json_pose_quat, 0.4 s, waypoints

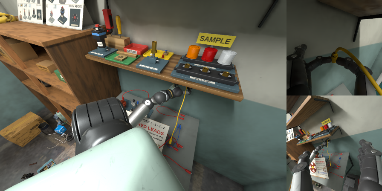R 408 -223 575, 51 86 -7, 80 -50 -34, 126, tips 0 -75 145, 23 74 147, 0 74 147, -23 74 147. L 624 411 381, 100 0 1, 0 -100 2, 8, tips 0 13 129, 23 -78 145, 0 -13 132, -23 -87 142. Base. Head 61 43. Camera 93 72 811, 35 64 -68, 88 -48 0
{"right": {"position": [0.408, -0.223, 0.575], "rotation": [0.436, -0.689, -0.247, -0.524], "gripper": 0.126, "thumb": [0.000, -0.075, 0.145], "index": [0.023, 0.074, 0.147], "middle": [0.000, 0.074, 0.147], "ring": [-0.023, 0.074, 0.147]}, "left": {"position": [0.624, 0.411, 0.381], "rotation": [0.007, 0.703, 0.008, 0.712], "gripper": 0.008, "thumb": [0.000, 0.013, 0.129], "index": [0.023, -0.078, 0.145], "middle": [0.000, -0.013, 0.132], "ring": [-0.023, -0.087, 0.142]}, "base": [0.000, 0.000, 0.000], "head": [1.067, 0.752]}

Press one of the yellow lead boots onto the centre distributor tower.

{"right": {"position": [0.408, -0.222, 0.576], "rotation": [0.436, -0.688, -0.247, -0.525]}, "left": {"position": [0.619, 0.430, 0.377], "rotation": [-0.015, 0.710, 0.029, 0.703], "gripper": 0.000, "thumb": [0.000, 0.000, 0.121], "index": [0.023, -0.076, 0.146], "middle": [0.000, 0.008, 0.117], "ring": [-0.023, -0.088, 0.140]}, "head": [1.065, 0.751]}
